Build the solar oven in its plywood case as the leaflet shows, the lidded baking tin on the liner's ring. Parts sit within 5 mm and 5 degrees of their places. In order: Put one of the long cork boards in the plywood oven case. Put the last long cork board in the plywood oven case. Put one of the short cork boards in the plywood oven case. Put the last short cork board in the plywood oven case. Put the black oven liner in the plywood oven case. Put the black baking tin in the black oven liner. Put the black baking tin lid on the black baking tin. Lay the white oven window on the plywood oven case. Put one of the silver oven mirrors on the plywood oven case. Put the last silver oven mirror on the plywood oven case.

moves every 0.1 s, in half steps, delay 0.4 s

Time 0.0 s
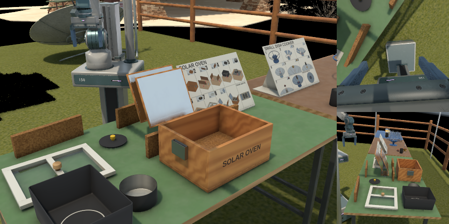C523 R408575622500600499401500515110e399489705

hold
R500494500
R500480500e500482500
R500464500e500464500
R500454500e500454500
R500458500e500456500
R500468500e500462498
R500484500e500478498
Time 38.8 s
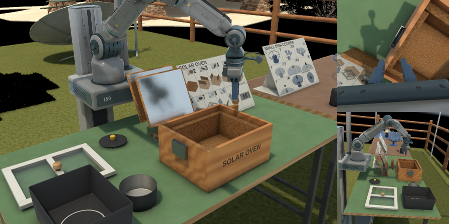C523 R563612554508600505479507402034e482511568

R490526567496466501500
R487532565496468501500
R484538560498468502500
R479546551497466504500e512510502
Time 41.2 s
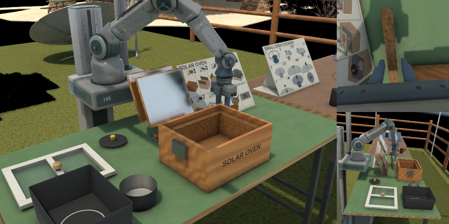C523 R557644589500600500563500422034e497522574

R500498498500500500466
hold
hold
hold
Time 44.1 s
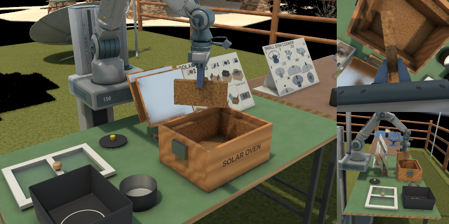C523 R525595532500600500473500404019e458495571

R483504469498510500500
R494502489
hold
hold
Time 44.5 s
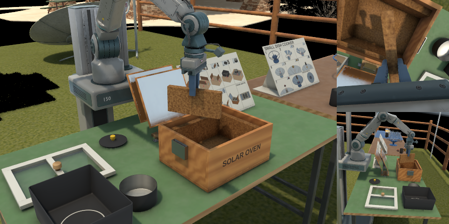C523 R519597516501600500456500410019e457498565

R516514478
R527532460
R527552462
R514562478
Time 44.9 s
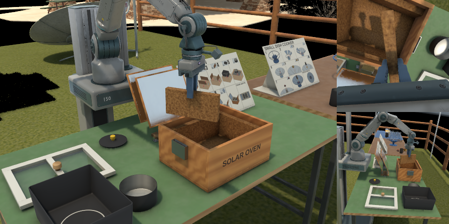C523 R517597514501600499453500412019e456499564

R503566494
R500572498498502500500e512530476
R500584500495504503500
R496590501493508505500
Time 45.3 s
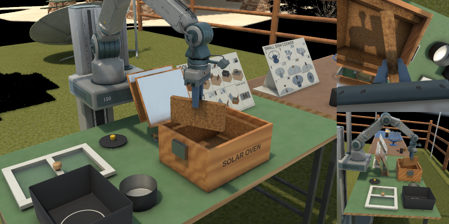C523 R522605507500600500453500411019e460505558

R494580499491514505500
R489562494491522507500
R486540489493530507500
R484526487493534507500
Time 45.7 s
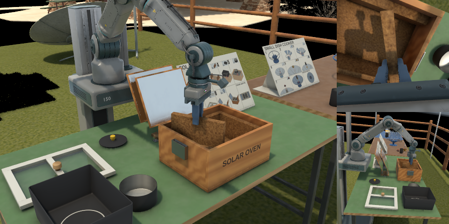C523 R522623507499600497451497413019e466513552

R484518485493536507500
R484516485493534505500
R482514487493526503500
R482512487496514501500
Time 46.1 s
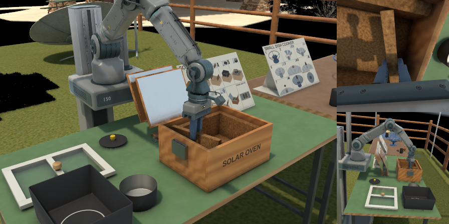C523 R520633505494600493438491422019e471517552

R482512487498506502500
R488512490
R493508495
hold
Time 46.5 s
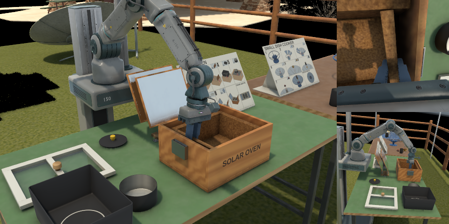C523 R516636502489599490423485438019e475519553

hold
hold
R496508497500500502510
R496508497500500502505
